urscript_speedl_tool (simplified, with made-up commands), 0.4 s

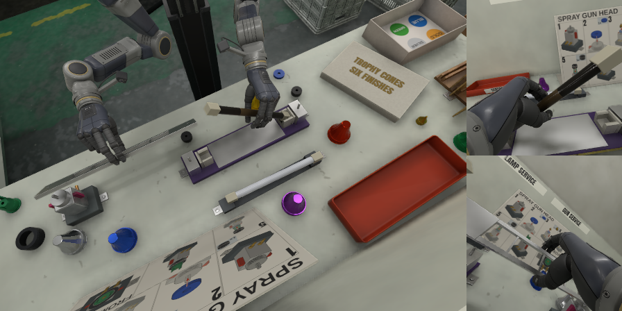R -318 532 242, 32 71 -63, 32 -71 -63, 56, tips 15 10 125, 23 82 126, 6 81 125, -11 43 56, -22 42 51. L 23 569 352, -27 80 -54, -60 30 74, 17, tips 15 -31 124, 24 -62 125, 6 -63 125, -9 -40 66, -22 -39 59. Base. Camera 697, -5 92 40, 100 5 0

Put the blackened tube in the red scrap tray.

right: speedl(in_tool([0.000, 0.000, 0.000, 0.00, 0.00, 0.00]), a=5)
right: rq_move(145)
right: set_thumb([0.000, 0.000, 0.000])
right: set_index([0.000, 0.000, 0.000])
right: set_middle([0.000, 0.000, 0.000])
right: set_ring([0.000, 0.000, 0.000])
right: set_little([0.000, 0.000, 0.000])
left: speedl(in_tool([0.004, 0.021, 0.002, -0.15, -0.04, 0.04]), a=5)
left: rq_move(210)
left: set_thumb([0.000, 0.000, 0.000])
left: set_index([0.000, 0.000, 0.000])
left: set_middle([0.000, 0.000, 0.000])
left: set_ring([0.000, 0.000, 0.000])
left: set_little([0.000, 0.000, 0.000])
set_base([0.000, 0.000, 0.000])
